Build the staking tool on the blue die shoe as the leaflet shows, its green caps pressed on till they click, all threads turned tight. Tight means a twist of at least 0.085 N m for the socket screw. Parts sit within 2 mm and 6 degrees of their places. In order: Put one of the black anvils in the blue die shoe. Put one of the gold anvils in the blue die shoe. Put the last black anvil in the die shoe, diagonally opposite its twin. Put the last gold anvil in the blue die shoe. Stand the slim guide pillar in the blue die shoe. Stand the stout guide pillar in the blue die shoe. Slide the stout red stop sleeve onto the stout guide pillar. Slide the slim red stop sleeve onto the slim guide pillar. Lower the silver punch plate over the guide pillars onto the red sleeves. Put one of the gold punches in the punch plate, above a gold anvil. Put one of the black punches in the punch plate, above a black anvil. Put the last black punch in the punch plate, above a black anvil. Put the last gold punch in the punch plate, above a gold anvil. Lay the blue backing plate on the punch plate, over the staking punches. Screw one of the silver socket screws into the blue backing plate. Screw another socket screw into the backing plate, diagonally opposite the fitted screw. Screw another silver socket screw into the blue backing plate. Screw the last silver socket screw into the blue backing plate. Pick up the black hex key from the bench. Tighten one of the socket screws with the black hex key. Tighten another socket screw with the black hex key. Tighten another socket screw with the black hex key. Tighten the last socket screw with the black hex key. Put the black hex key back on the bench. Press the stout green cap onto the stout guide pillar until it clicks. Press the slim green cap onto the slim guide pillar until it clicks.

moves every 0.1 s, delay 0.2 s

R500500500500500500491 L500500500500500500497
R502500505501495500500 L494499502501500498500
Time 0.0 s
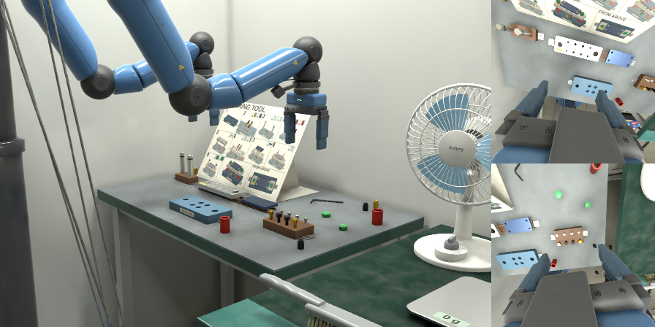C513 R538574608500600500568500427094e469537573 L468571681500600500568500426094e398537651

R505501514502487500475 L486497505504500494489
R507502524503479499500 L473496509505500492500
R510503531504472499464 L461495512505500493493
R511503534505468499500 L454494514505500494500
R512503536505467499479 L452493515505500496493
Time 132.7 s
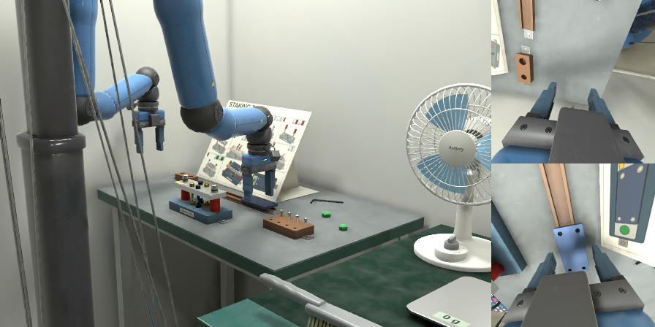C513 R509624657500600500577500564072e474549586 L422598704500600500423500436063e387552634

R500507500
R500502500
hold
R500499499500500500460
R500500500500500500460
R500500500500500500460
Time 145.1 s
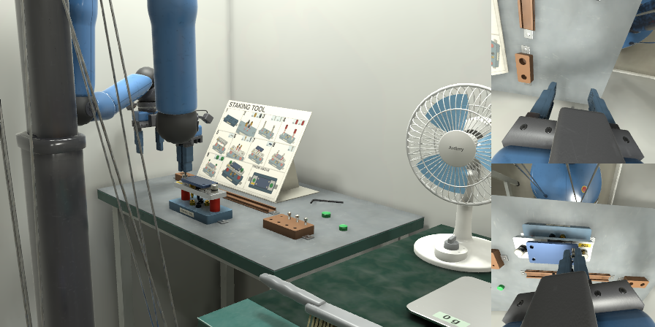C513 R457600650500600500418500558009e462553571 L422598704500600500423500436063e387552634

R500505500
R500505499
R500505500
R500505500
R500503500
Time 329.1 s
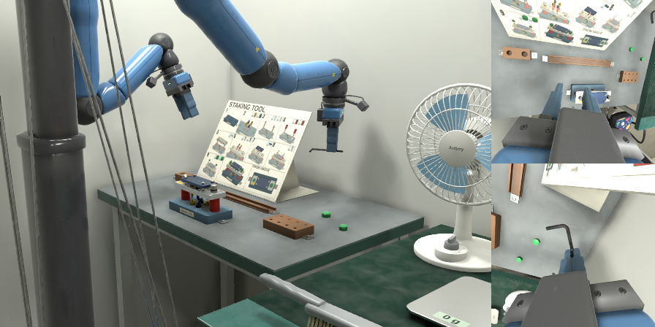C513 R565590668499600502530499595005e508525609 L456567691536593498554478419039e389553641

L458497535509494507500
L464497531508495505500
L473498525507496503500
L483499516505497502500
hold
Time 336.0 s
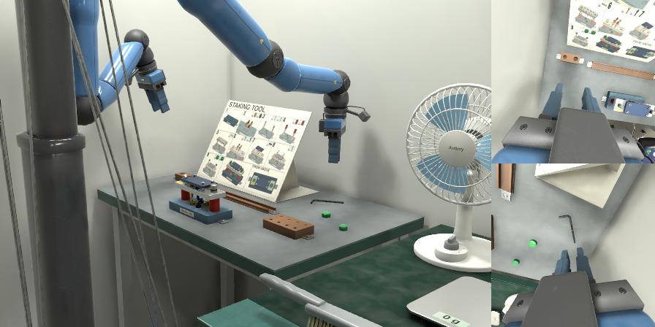C513 R566598668500600500531500595017e512519613 L432565712526594522564500423039e390553637

R497503490500505500500
R494509480500510500521
R490515467500515500500
R488519457500520500521
R487521452500523500500
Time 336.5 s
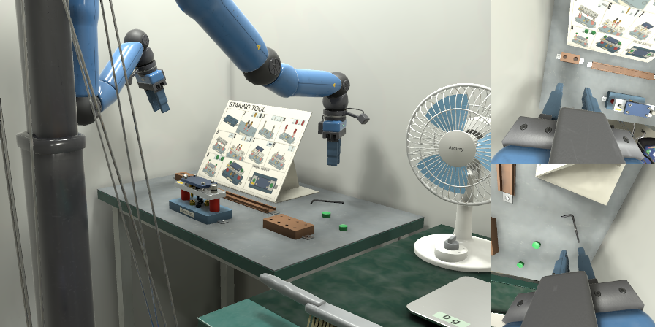C513 R564600664500600500539500592028e509525608 L432565712526594522564500423039e390553637

R486523453500523500500
R488527459499520500500
R491529468499515500500
R495526484500508500500
R499520496
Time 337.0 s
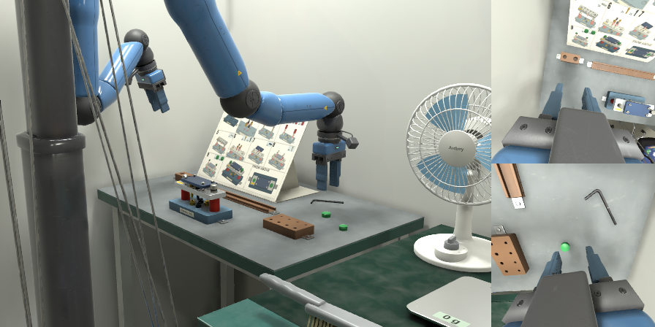C513 R557613639500600500571500570049e496542590 L432565712526594522564500423039e390553637

R501510500
R500503500
hold
hold
hold
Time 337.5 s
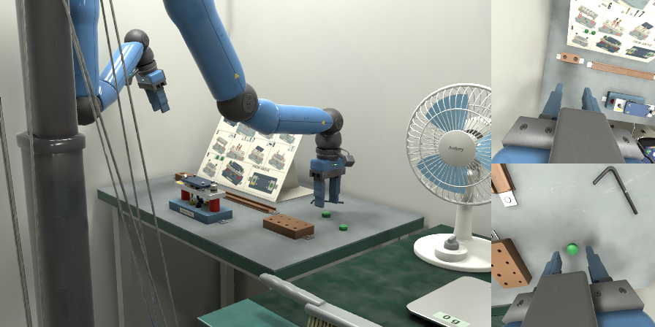C513 R556622635500600500576500565049e495543588 L432565712526594522564500423039e390553637

hold
R500508499500501500500
R500516498
R500518498
R500515499
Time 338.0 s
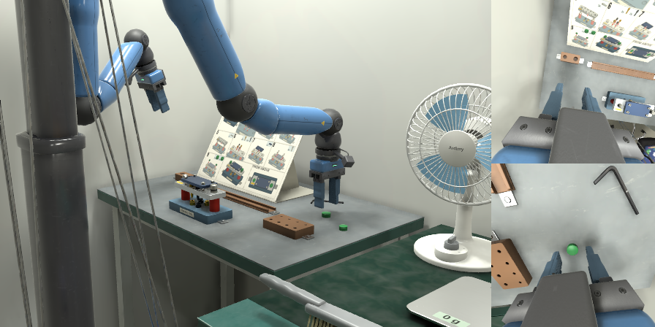C513 R556623635500600500577500564049e495543588 L432565712526594522564500423039e390553637

R500509500
hold
hold
R499499499500500499460
R500499499500500500460
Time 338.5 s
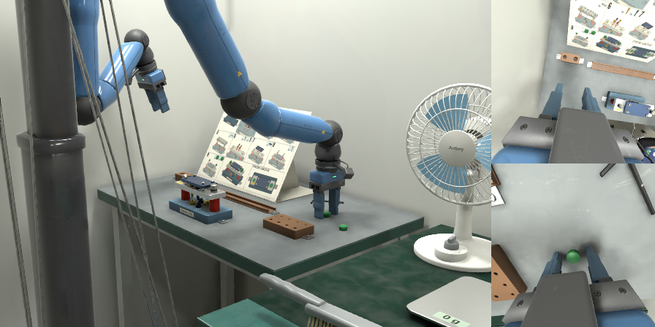C513 R556630635500600500577500564049e497542589 L432565712526594522564500423039e390553637

R500500500500500500460
hold
R500500500500500500460
R500499500500500500470
hold
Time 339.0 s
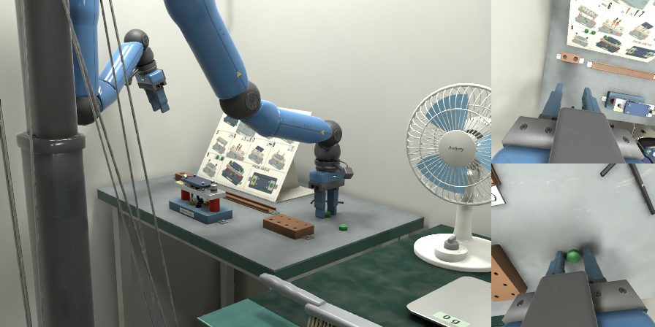C513 R556630635500600500577500564030e497542589 L432565712526594522564500423039e390553637

hold
hold
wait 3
R498489500
R493478499
R478473498
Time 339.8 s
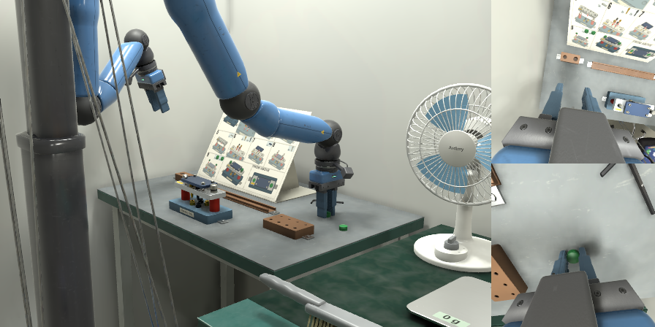C513 R556629635500600500577500564024e497542589 L432565712526594522564500423039e390553637

R463472498
R453476497
R449480496
R448482496
R448482497
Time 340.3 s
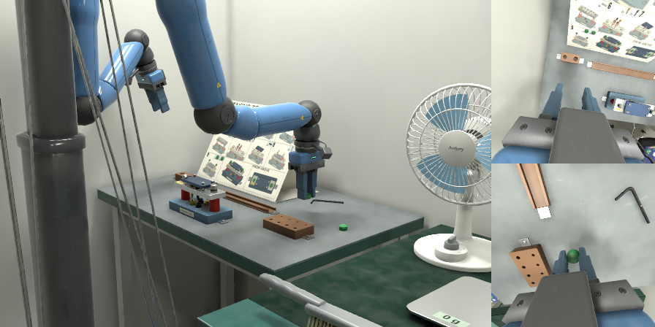C513 R539615634501600500577499564024e482549580 L432565712526594522564500423039e390553637

R448483497
R447483496
R447482496
R448482497
R448482497
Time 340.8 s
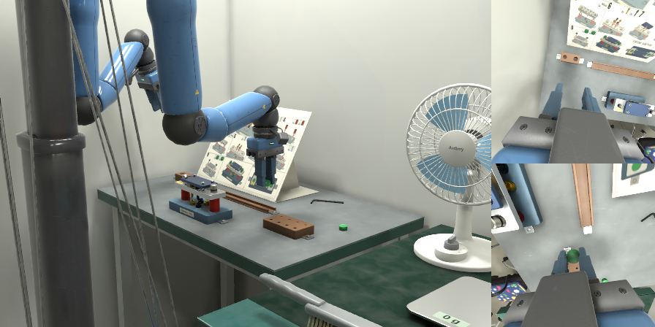C513 R511605632501600500577499564024e466553567 L432565712526594522564500423039e390553637

R448483497
R450489497
R455497497
R473509498
R491519499
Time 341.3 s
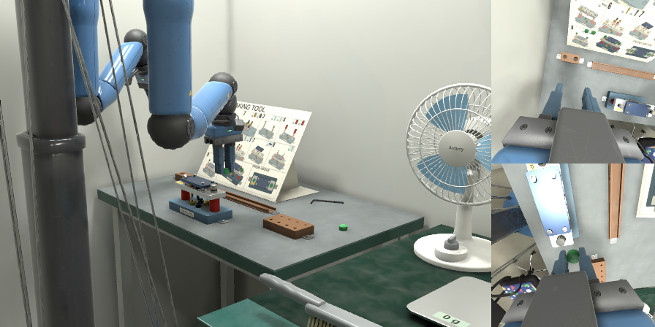C513 R483597630501600500577499564024e460553556 L432565712526594522564500423039e390553637

R499515499
R500505500
hold
hold
hold
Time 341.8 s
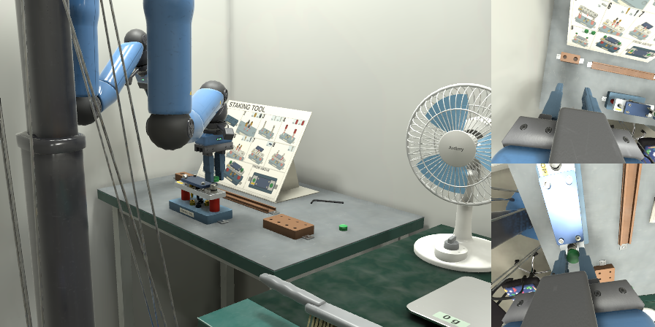C513 R479602630500600500577500564024e460552553 L432565712526594522564500423039e390553637

R500504500
R500507500
R500508500
R500506500
R500505500
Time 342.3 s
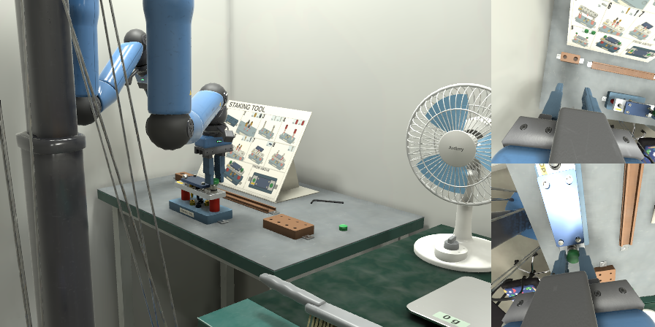C513 R478604630500600500577500564024e460552553 L432565712526594522564500423039e390553637

R500507500
R500509500
R501510500
hold
hold
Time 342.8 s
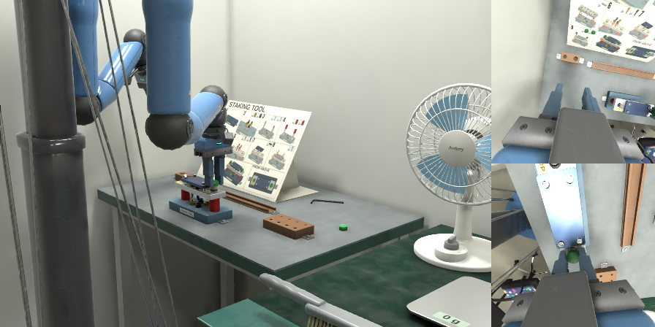C513 R478606630500600500577500564024e460552553 L432565712526594522564500423039e390552637

R500503500
hold
hold
R500501500
R500500499500500500510
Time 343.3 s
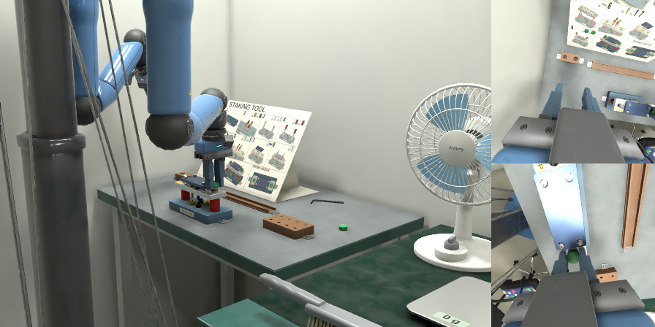C513 R478607630500600500577500564024e460552552 L432565712526594522564500423039e390553637

R500500499500500500508
hold
hold
hold
R500499500
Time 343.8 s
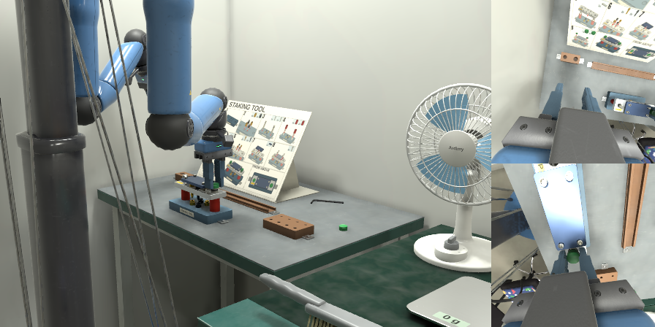C513 R478607630500600500577500564025e460552552 L432565712526594522564500423039e390553637

hold
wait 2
R500490500
R502480500500500500503
R512477497
R525480493500500500505
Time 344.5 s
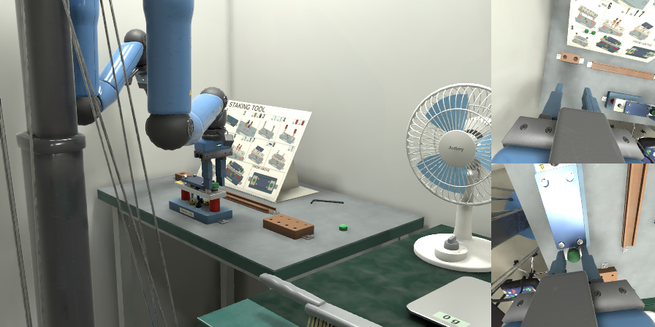C513 R478605630500600500577500564032e460552552 L432565712526594522564500423039e390553637

R538492490
R548505488499500500506
R552511487
R553511487500500500503
R553511487
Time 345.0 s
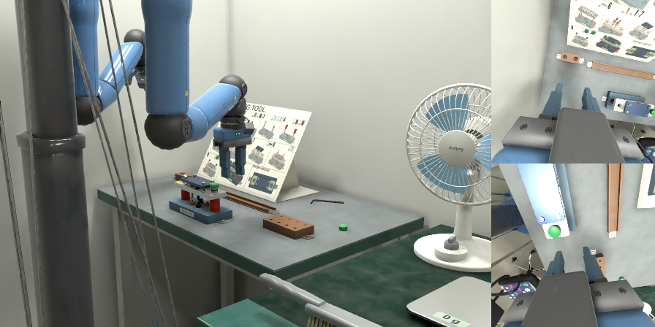C513 R494599626500600500577500564039e459553555 L432565712526594522564500423039e390553637

R553511486500500499503
R553511486
R553511487
R553510487
R553510487
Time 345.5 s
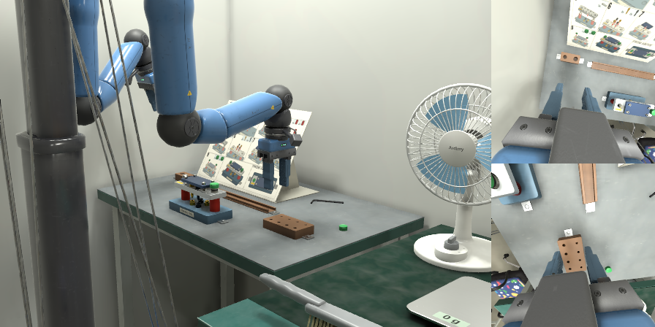C513 R523605618499600500577500564045e465553564 L432565712526594522564500423039e390553637

R553511486
R552512486
R549515488
R544519490
R527523494
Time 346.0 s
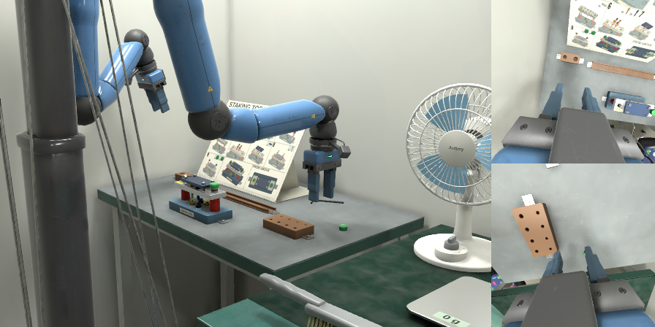C513 R552611611499600500577500564045e482550573 L432565712526594522564500423039e390553637

R509523498
R500515500
hold
hold
hold
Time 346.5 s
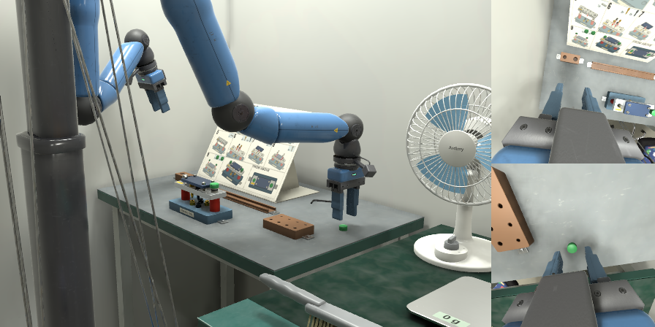C513 R564622608499600500577500564045e493547576 L432565712526594522564501423039e390553637

hold
R500508499
R499516499500499500500
R499518499
R500516500
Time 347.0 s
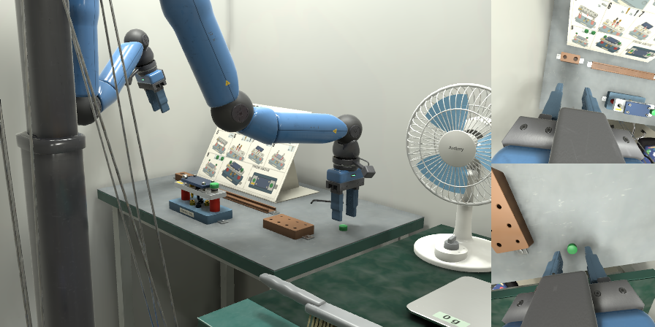C513 R564623608500600500577500564045e493547576 L432565712526594522564500423039e390553637

R500510500
hold
hold
R499499500500500500460
R499499500500500500460
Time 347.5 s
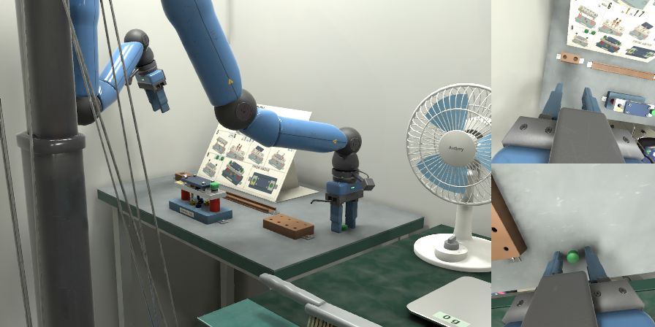C513 R564630607500600500576500565045e494546577 L432565712526594522564500423039e390553637

R500500500500500500460
hold
R500499500500500500461
R500499500
hold
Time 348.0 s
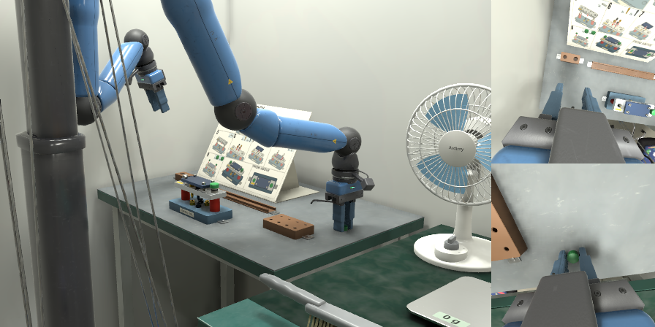C513 R564630607500600500576500565025e494546577 L432565712526594522564500423039e390553637

hold
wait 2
R499490500
R495480502
R481476508
R467477515
